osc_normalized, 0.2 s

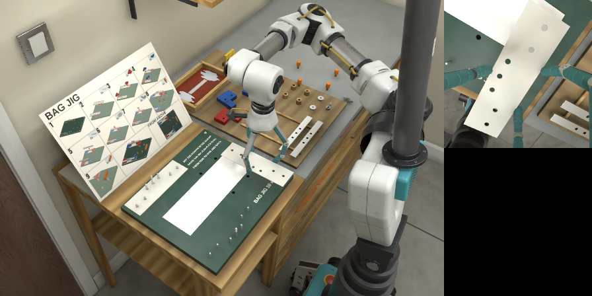R 394 -28 88, 0 -1 -100, -7 -100 1, 78, tips 0 -49 199, 38 22 200, -38 22 199. Base. Camera 56 705 1004, 36 -57 -73, -85 -53 -1

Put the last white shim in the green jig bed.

[-0.024, 0.240, -0.002, 0.002, -0.009, 0.443, 0.28, 0.000, 0.000, 0.000, 0.000, 0.000, 0.000, 0.000, 0.000, 0.000, 0.000, 0.000, 0.000]
